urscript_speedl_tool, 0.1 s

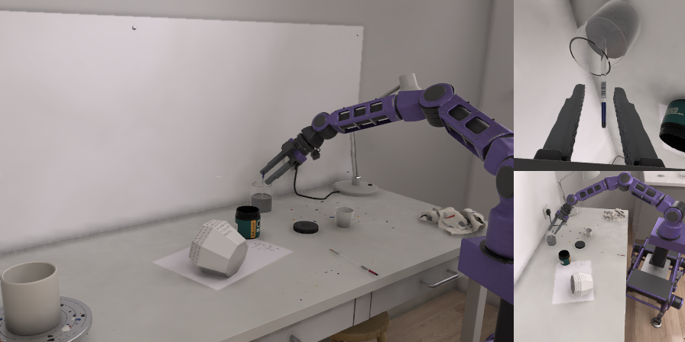R 42 434 1597, -71 70 11, 33 47 -82, 34. Camera 1312, 1 25 97, 100 -2 0

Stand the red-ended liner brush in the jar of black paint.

speedl(in_tool([-0.001, 0.036, -0.053, 0.00, 0.06, -0.06]), a=5)
rq_move(145)
